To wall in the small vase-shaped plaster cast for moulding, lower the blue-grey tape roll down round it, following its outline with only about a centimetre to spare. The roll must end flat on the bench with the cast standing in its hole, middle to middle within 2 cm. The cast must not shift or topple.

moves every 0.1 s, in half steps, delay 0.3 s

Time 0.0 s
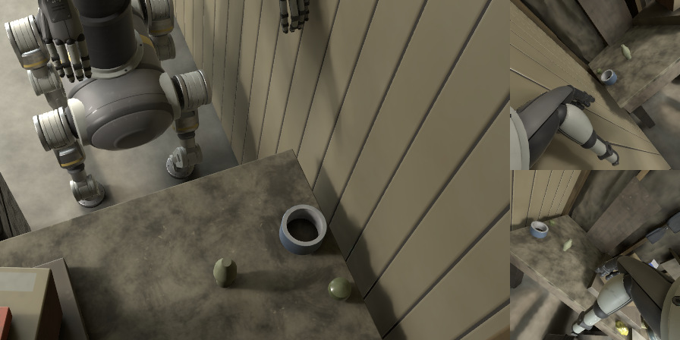C563 R442752430500600500537500407081t513490603i518589604m503590605r489590602l476588586e359734439 L533774478500600500463500593080t513510603i518411604m503411605r489410602l476412586e492793531

hold
L499502497
L499514484500502500500
L495536464500508500500e492506518
L485562447498512499500e489510533
L474586437497512501500e484512539
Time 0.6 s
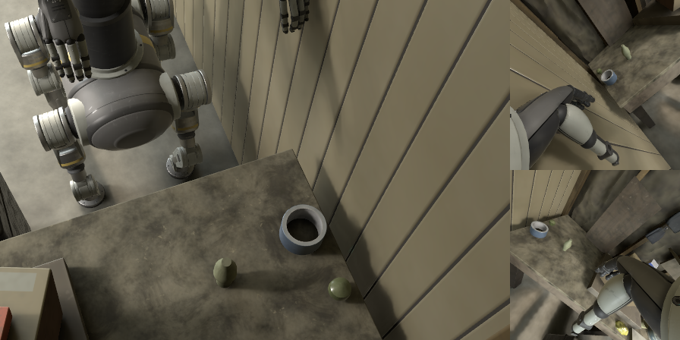C563 R442752430500600500537500407081t513490603i518589604m503590605r489590602l476588586e359734439 L532775477500600500463500593080t513510603i518411604m503411605r489410602l476412586e492793531

L461606433498514504500e481510542
L447618438498516504500e479508545
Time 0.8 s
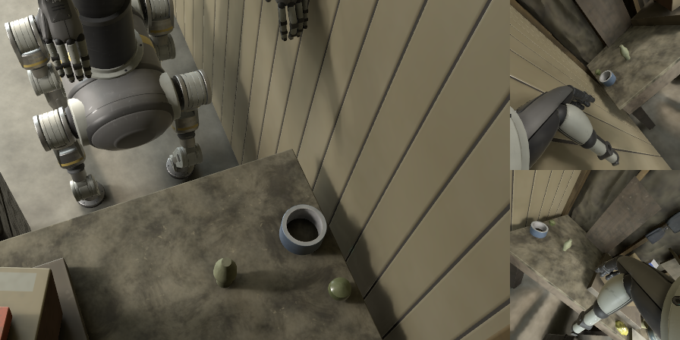C563 R442752430500600500537500407081t513490603i518589604m503590605r489590602l476588586e359734439 L532778474500600500466500594080t513510603i518411604m503411605r489410602l476412586e491794532

L439620452496514503500e476508546
L436610466496512505500e479506541
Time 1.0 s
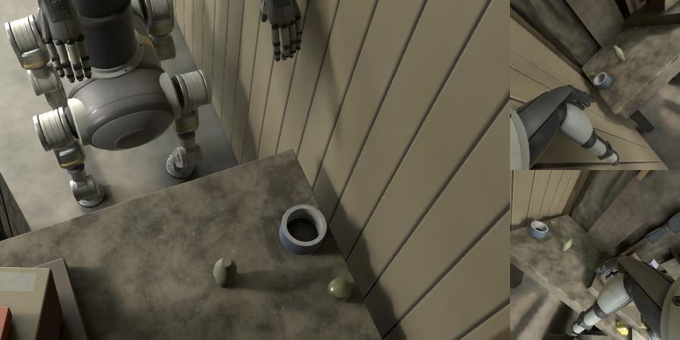C563 R442752430500600500537500407081t513490603i518589604m503590605r489590602l476588586e359734439 L529787467500600499470501595080t513510603i518411604m503410605r489410602l476412586e490795537

L445588481497508505500e485504533
L464556492498504504500e490502522
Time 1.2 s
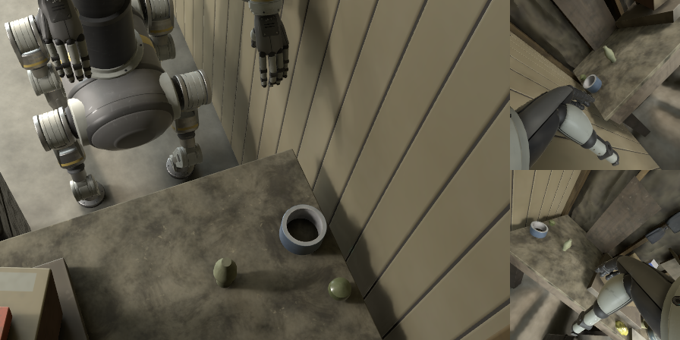C563 R442752430500600500537500407081t513490603i518589604m503590605r489590602l476588586e359734439 L524800459498600499476500597080t513510603i518411604m503410605r489410602l476412586e488796541

L484524497
L494506499
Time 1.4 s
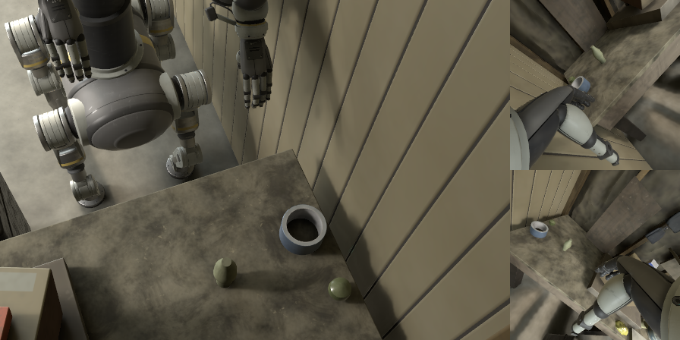C563 R442752430500600500537500407081t513490603i518589604m503590605r489590602l476588586e359734439 L517813455497600498481501598080t513510603i518411604m503410605r489410602l476412586e485796546

hold
L500500500500502500500
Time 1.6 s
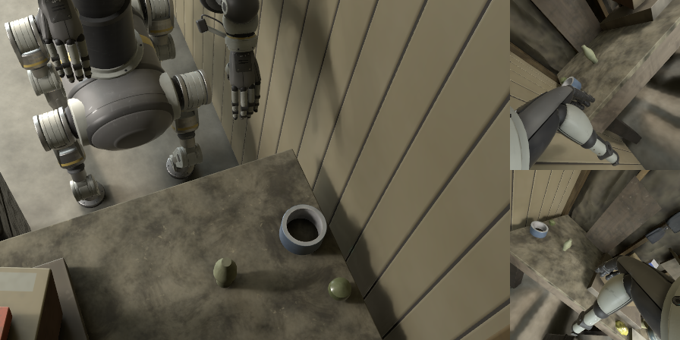C563 R442752430500600500537500407081t513490603i518589604m503590605r489590602l476588586e359734439 L512819454495600498482501598080t513510603i518411604m503410605r489410602l476412586e484797548

hold
R500504500 L500504500
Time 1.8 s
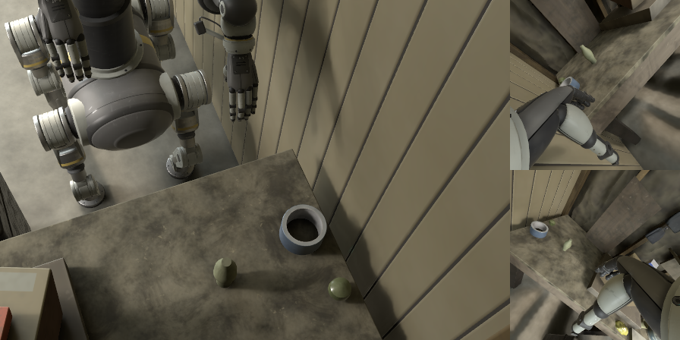C563 R442752430500600500537500407081t513490603i518589604m503590605r489590602l476588586e359734439 L512820454495600498482501598080t513510603i518411604m503410605r489410602l476412586e484797548

R500516500e498506495 L500514500e513512506
R501528498e498518490 L500528500e521528507
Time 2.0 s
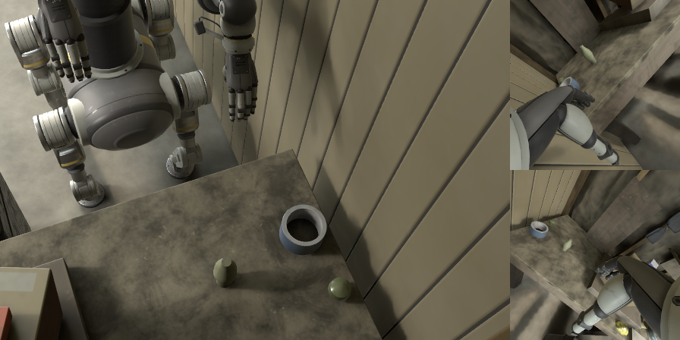C563 R442752430500600500537500407081t513490603i518589604m503590605r489590602l476588586e359734439 L511820454495600498483501599080t513510603i518411604m503410605r489410602l476412586e484797548

R502540496502500501500e502532486 L502540501502500501500e519538507
R502548496e502538486 L500548500e517540506
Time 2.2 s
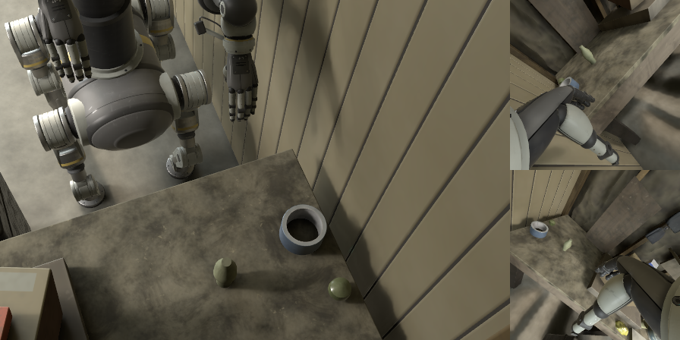C563 R442753430500600500537500407081t513490603i518589604m503590605r489590602l476588586e359734439 L512821454495600498483501599080t513510603i518411604m503410605r489410602l476412586e484797549

R500556500502500501500e500544485 L499556502e517540510
R500550500e501544483 L499552502502500501500e515540507
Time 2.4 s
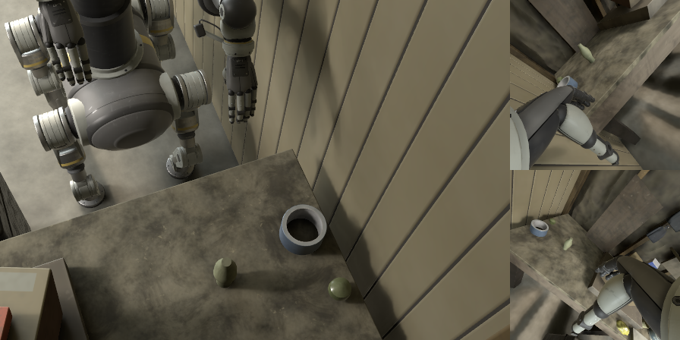C563 R442756430500600500537500407081t513490603i518589604m503590605r489590602l476588586e359736438 L511824455495600498483501599080t513510603i518411604m503410605r489410602l476412586e486800550

R501542498e505542480 L500544500e512540503
R501540498e506544478 L500540500e512540503
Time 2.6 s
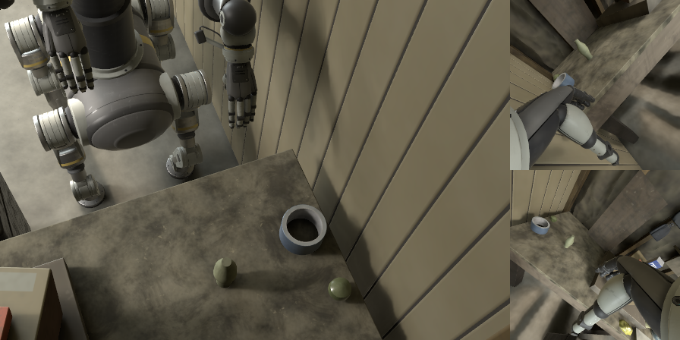C563 R443762430499600501537501407081t513490603i518589604m503590605r489590602l476588586e359740436 L511829454495600499483500599080t513510603i518411604m503410605r489410602l476412586e488804550

R500542500502500501500e507546477 L499542502e511540505
R501544498e509546476 L500542500e509538504
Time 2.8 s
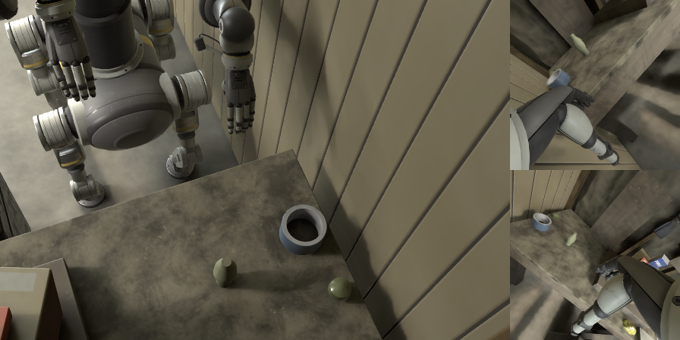C563 R443767430499600501537502407081t513490603i518589604m503590605r489590602l476588586e359745434 L511836455494600499483500599080t513510603i518411604m503410605r489410602l476412586e490809551

R503554495504500502500e508552477 L500542500e510536502
R503562493507500503500e508556477 L500538500e510536502
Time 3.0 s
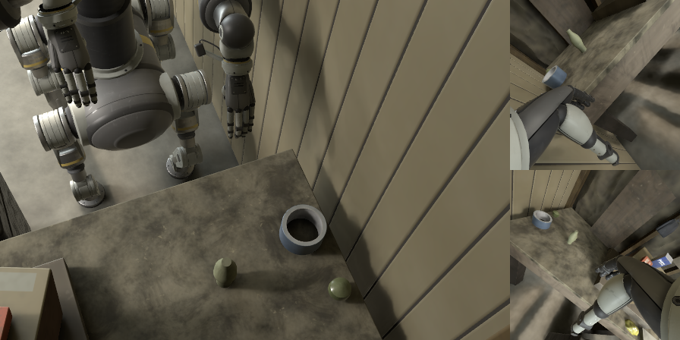C563 R443772430499600501537502407081t513490603i518589604m503590605r489590602l476588586e360750432 L511840455494600500483499599080t513510603i518411604m503410605r489410602l476412586e491813552

R505570489510500502500e508562477 L500538500502500501500e510536502
R506576487512500503500e507566479 L500538500e512536503
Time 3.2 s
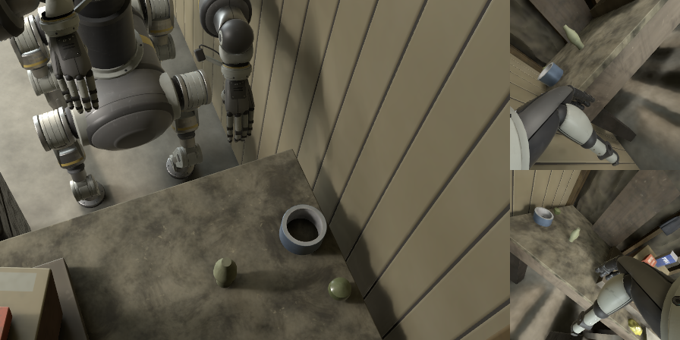C563 R443777430499600502537502407081t513490603i518589604m503590605r489590602l476588586e361755429 L511845455494600500483499599080t513510603i518411604m503410605r489410602l476412586e492817552

R504582486513500506500e509570480 L500540500500500500500e511534505
R503582488513500506500e509570480 L500538500e511532505
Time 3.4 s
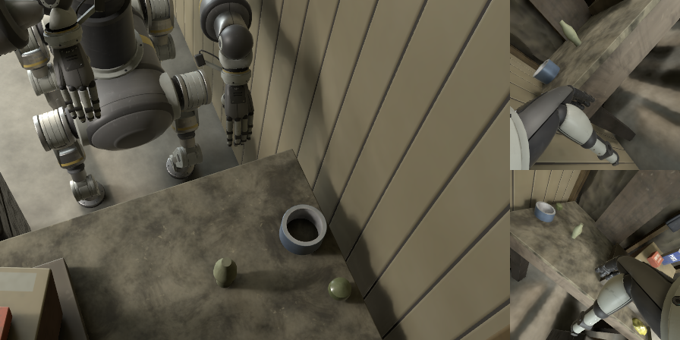C563 R443784429498600505537505407081t513490603i518589604m503590605r489590602l476588586e362762427 L511850455494600500483499599080t513510603i518411604m503410605r489410602l476412586e493821553

R504584491515500505500e507570481 L500538500e513532506
R504584491515500505500e507570481 L501536498498500499500e514530504
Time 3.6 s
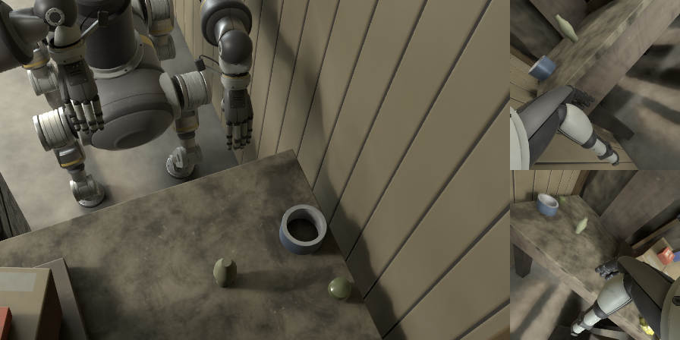C563 R444793428497599509537510408081t513490603i518589604m503590605r489590602l476588586e362769424 L511854455494600500483499599080t513510603i518411604m503410605r489410602l476412586e494825553

R503578493513500506500e509568480 L502532496e515530505
R502560496509500504500e511562476 L501522498498500499500e516528503
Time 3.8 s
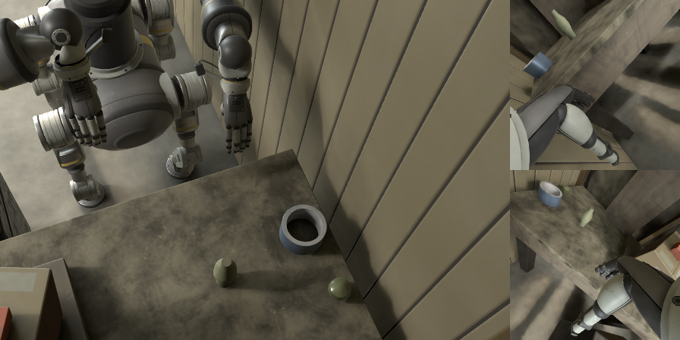C563 R444802427494599514537515408081t513490603i518589604m503590605r489590602l476588586e363777422 L511858455494600500483499599080t513510603i518411604m503410605r489410602l476412586e495829553

R501536498505500503500e508544482 L501510498e516520503
R500514500e504518491 L504500497498500499500e513508501
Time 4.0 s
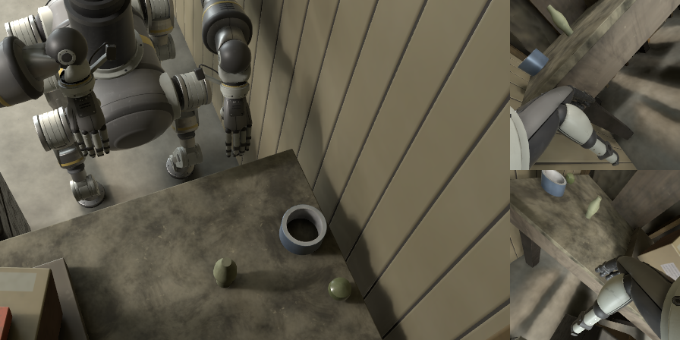C563 R444812426492598520536522409081t513490603i518589604m503590605r489590602l476588586e364785420 L511863455494600500483499599080t513510603i518411604m503410605r489410602l476412586e497832554

Re500502500 Le505498503
L499502502
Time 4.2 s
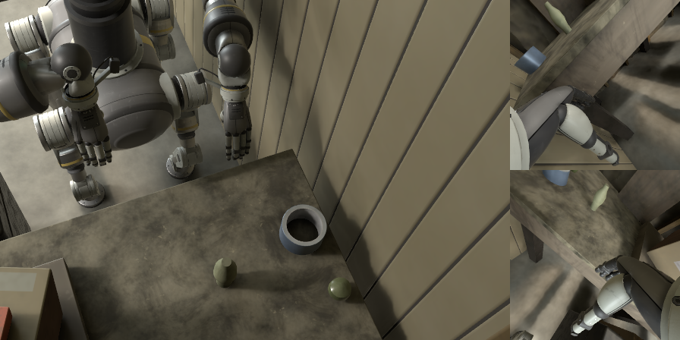C563 R445819425491597524536526410081t513490603i518589604m503590605r489590602l476588586e365792418 L511865455495600499483500599080t513510603i518411604m503410605r489410602l476412586e499836554

hold
hold
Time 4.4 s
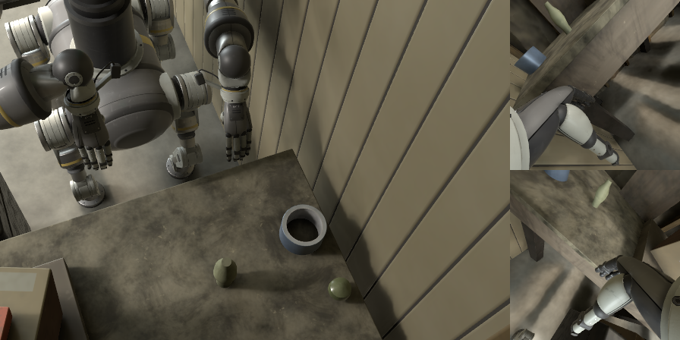C563 R445820425490596525536527410081t513490603i518589604m503590605r489590602l476588586e366794416 L512865454495600498483501599080t513510603i518411604m503410605r489410602l476412586e500837554

hold
Rt500497499i500504498m500502499
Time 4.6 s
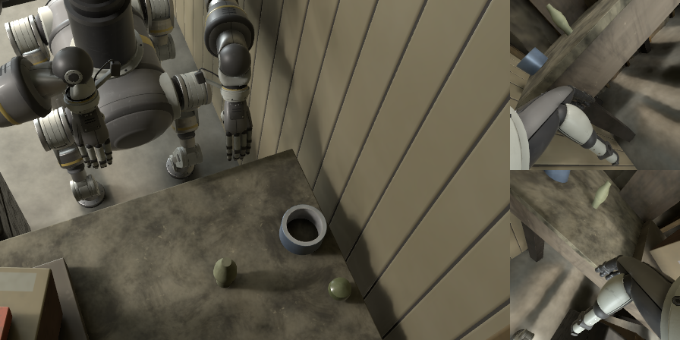C563 R445820426490596525536527410081t513490603i518589604m503590605r489590602l476588586e366794417 L512865454495600498483501599080t513510603i518411604m503410605r489410602l476412586e501836554

Rt500490495i500512494m500508496r500505498l500502499
Rt499484491i500518489m500515491r500511494l499508495
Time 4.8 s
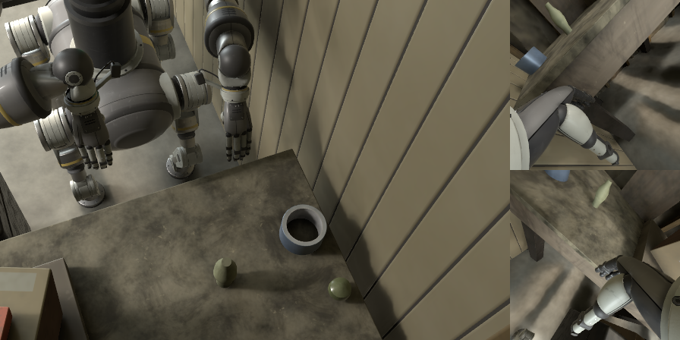C563 R445820425490596525536527410081t513490603i518589604m503590605r489590602l476588586e366794417 L512865454495600498483501599080t513510603i518411604m503410605r489410602l476412586e501837554

Rt499483489i500519487m500516489r500518488l499511491
Rt498488490i500513489r500513490l498515486
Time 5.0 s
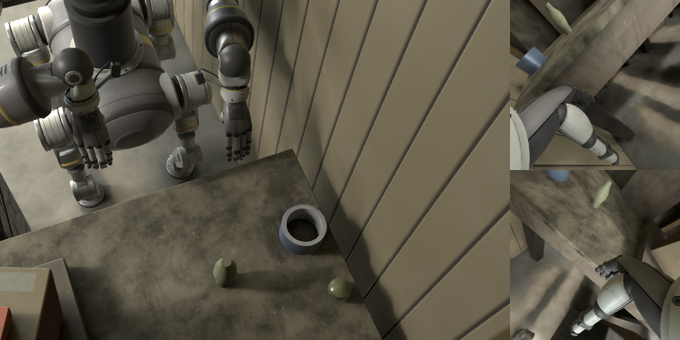C563 R445820425490596525536527410081t513489603i518589604m503590605r489590602l476588586e366794417 L512865454495600498483501599080t513510603i518411604m503410605r489410602l476412586e500837554

Ri500508492m500508493
Rr500506495
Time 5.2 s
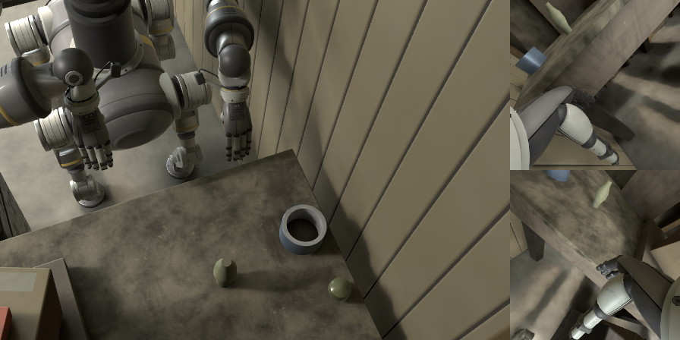C563 R445820425490596525536527410081t512481599i518596601m503597602r489594600l476590584e366794417 L512865454495600498483501599080t513510603i518411604m503410605r489410602l476412586e500837554

Rl499503496
R503498499t502501501i500497502m500497502r500499501l501499502
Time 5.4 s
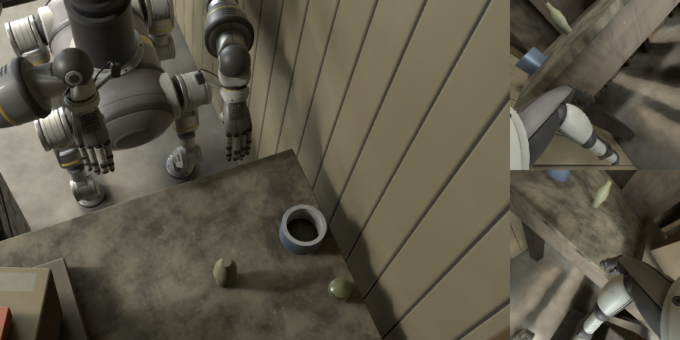C563 R445820425490596525536527410081t511472593i518607594m503606595r489605593l476597579e366794417 L512865454495600498483501599080t513510603i518411604m503410605r489410602l476412586e500837554

R512486492500504496500t502502501i500498501m500499500e508484488
R526472488500508491500t502506504i500495503m500498501e515468478
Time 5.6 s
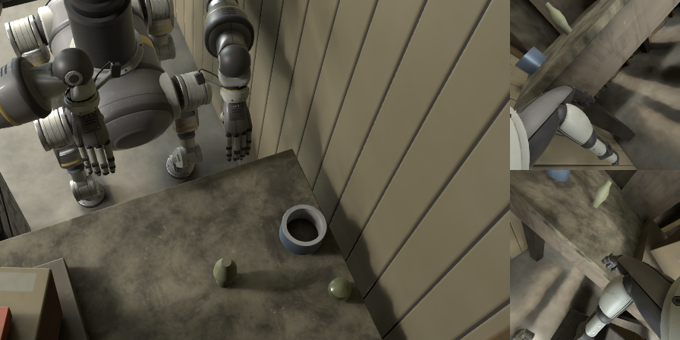C563 R445820425490596525536527410081t511469590i518610590m503610592r489608590l474604571e366794417 L512865454495600498483501599080t513510603i518411604m503410605r489410602l476412586e500837554

R537458482500512487500t501501501i500499501m500499501r500499501e522456471
R549448476501514483500t500502502i500499501m500500501e528444469
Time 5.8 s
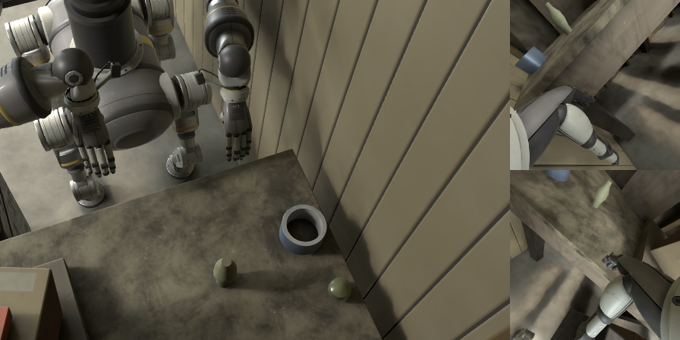C563 R445820425490596525536527410081t511469590i518610590m503610591r489610588l474604571e366794417 L512865454495600498483501599080t513510603i518411604m503410605r489410602l476412586e500837554

R560442471500516480500t500509506i500495503m500497502e538450471
R566438467497516479500t500499500i500499501m500499501e549468476
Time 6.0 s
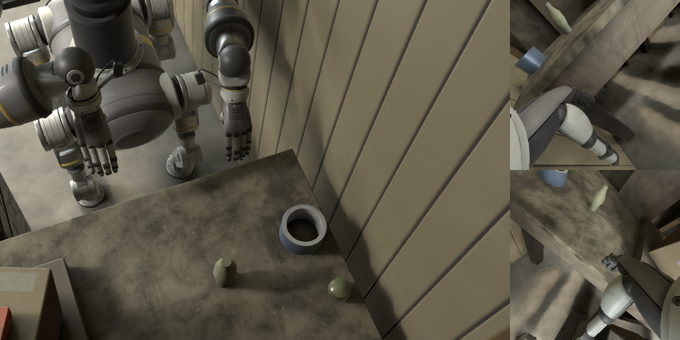C563 R448817424494597525534526409081t512471591i518607592m503608592r489607591l475603573e368791414 L512865454495600498483501599080t513510603i518411604m503410605r489410602l476412586e500837554

R571440465497514479500t500503502i500498502m500498501e553482481
R572442463497514479500t500495497i500503499m500500501
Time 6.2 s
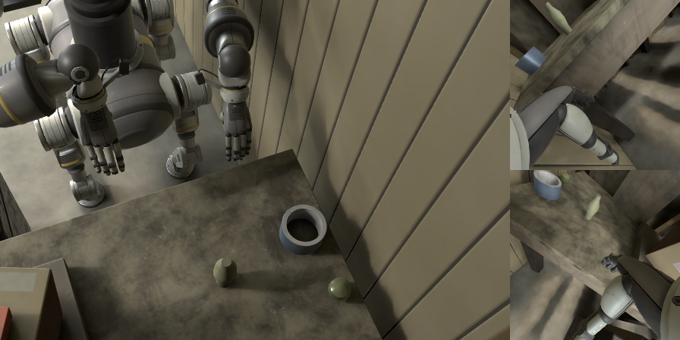C563 R453811421501597525530524408081t513472592i518607592m503608593r489607591l475603573e371785411 L512865454495600498483501599080t513510603i518411604m503410605r489410602l476412586e500837554

R575446462497512479500
R578450461495510478500m500501500
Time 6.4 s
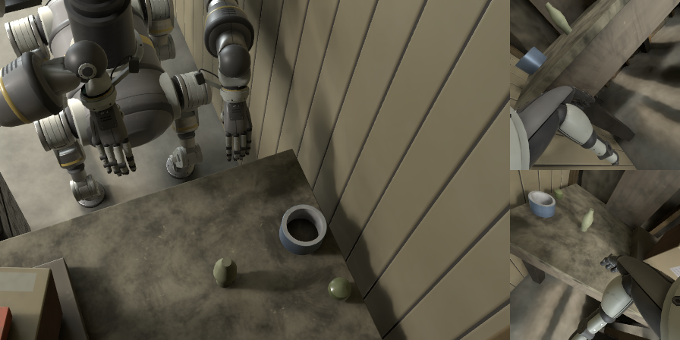C563 R461804418511596524526521406081t513477596i517604594m503606594r489607591l475603573e376781408 L512865454495600498483501599080t513510603i518411604m503410605r489410602l476412586e500837554

R581456458495508478500
R581462458495504478500
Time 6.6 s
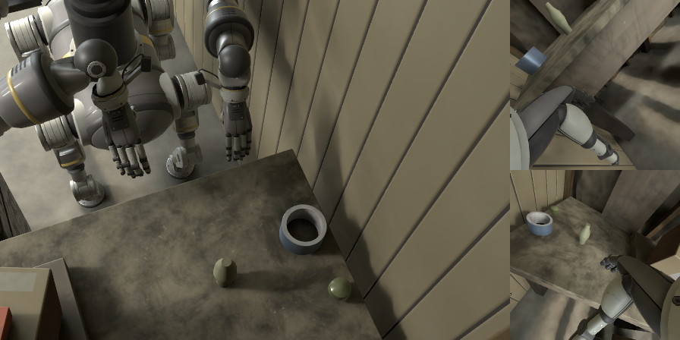C563 R469798414520595522523518404081t513475595i517605594m503606594r489607591l475603573e383779406 L512865454495600498483501599080t513510603i518411604m503410605r489410602l476412586e500837554

R584470457493502477500
R586476456493502477500
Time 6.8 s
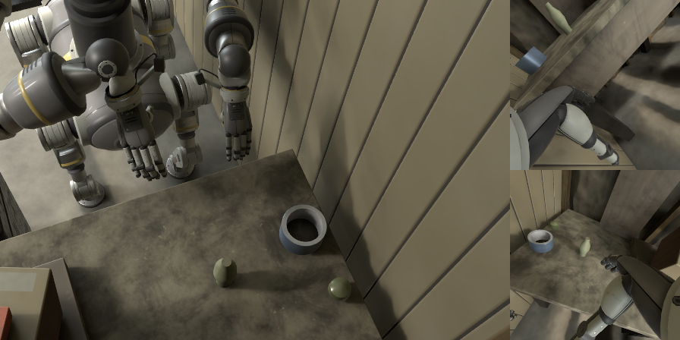C563 R478792409528594520520514403081t513473593i518606593m503607594r489607591l475603573e389777405 L512865454495600498483501599080t513510603i518411604m503410605r489410602l476412586e500837554

R588486457495502478500
R589496455495500478500
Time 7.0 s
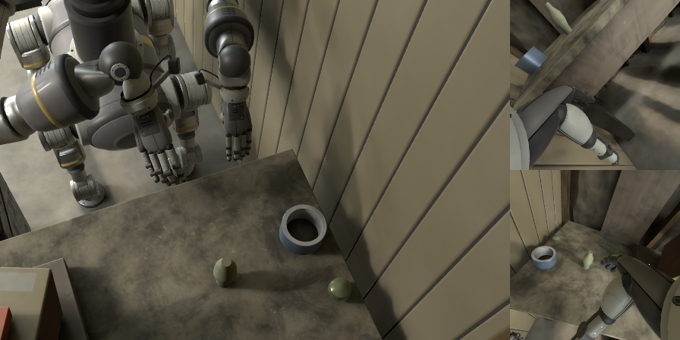C563 R488788405536591518520511403081t513472593i518606593m503607594r489607591l475603573e395776404 L512865454495600498483501599080t513510603i518411604m503410605r489410602l476412586e500837554

R589510455495496478500
R588526457493494477500
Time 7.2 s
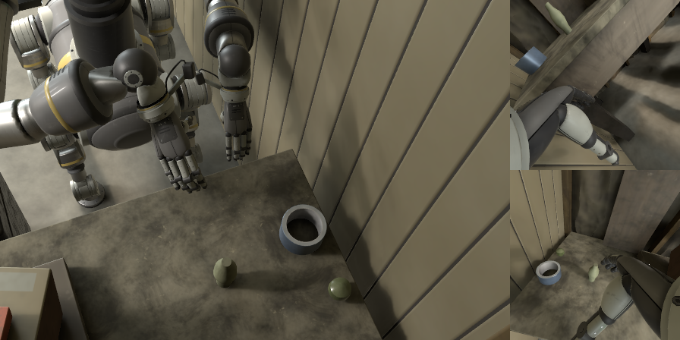C563 R498785400544588515520507402081t513472593i518606593m503607594r489607591l475603573e401776404 L512865454495600498483501599080t513510603i518411604m503410605r489410602l476412586e500837554

R584542462493494477500
R577558467495492478500
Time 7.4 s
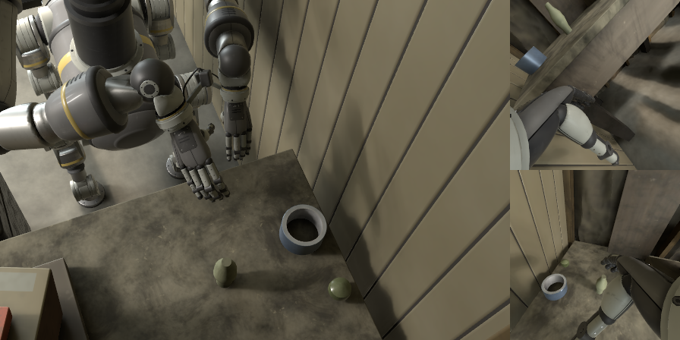C563 R508784395551585514520504402081t513472593i518606593m503607594r489607591l475603573e407777405 L512865454495600498483501599080t513510603i518411604m503410605r489410602l476412586e500837554

R566574471495490478500
R557584478495488478500
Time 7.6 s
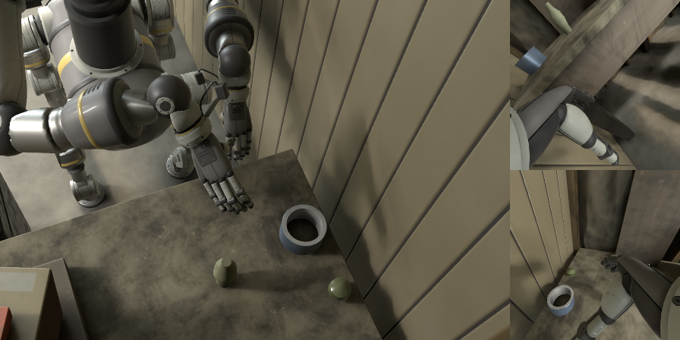C563 R518786390558580514523500403081t513472593i518607593m503607594r489607591l475603573e412779406 L512865454495600498483501599080t513510603i518411604m503410605r489410602l476412586e500837554

R545592484498486477500
R536594490499484478500
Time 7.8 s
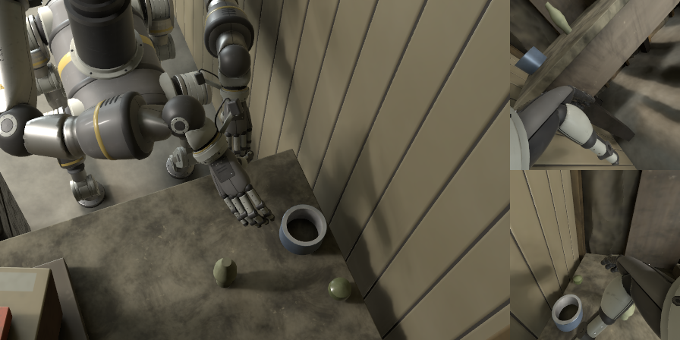C563 R527791386564576514526496403081t513472593i518607593m503607594r489607591l475603573e417784408 L512865454495600498483501599080t513510603i518411604m503410605r489410602l476412586e500837554

R525588494498486481500
R517574497499488484500
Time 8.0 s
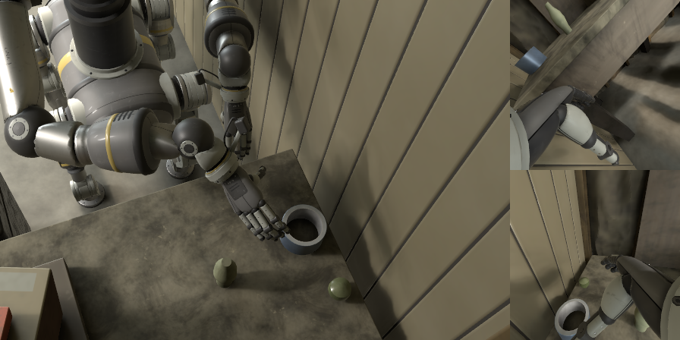C563 R534800384569570516530493405081t513472593i517607593m503607594r489607591l475603573e420789411 L512865454495600498483501599080t513510603i518411604m503410605r489410602l476412586e500837554

R511558501500490487500
R506540501500492491500
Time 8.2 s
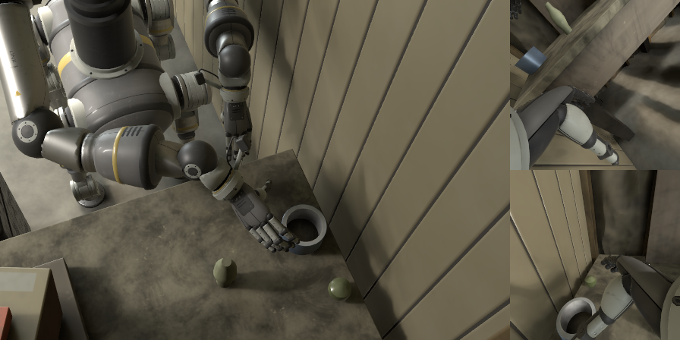C563 R538810383574564521535490407081t513472593i517607593m503607594r489607591l475603573e421795414 L512865454495600498483501599080t513510603i518411604m503410605r489410602l476412586e500837554

R504522502500496496500
R501506498
